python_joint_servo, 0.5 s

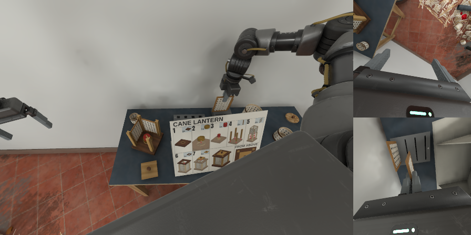R joints 105 60 -121 102 -71 4 58, 474 -463 191, 0 0 -100, -95 31 0, 3. L joints 121 38 -127 99 -70 21 145, 540 340 312, 0 0 -100, 2 100 0, 110. Torso joints 786. Base. Camera 117 -30 712, 54 -24 -81, -40 -92 0
right.servo_j([1.828, 1.048, -2.104, 1.775, -1.239, 0.062, 1.016])
right.gripper.move(0.003)
left.servo_j([2.107, 0.669, -2.212, 1.722, -1.221, 0.367, 2.532])
left.gripper.move(0.110)
torso.move(0.786)
base.move(0.000, 0.000, 0.000)

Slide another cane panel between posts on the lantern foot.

right.servo_j([1.878, 0.829, -2.053, 1.987, -1.259, 0.088, 1.101])
right.gripper.move(0.000)
left.servo_j([2.109, 0.669, -2.212, 1.721, -1.222, 0.369, 2.531])
torso.move(0.785)
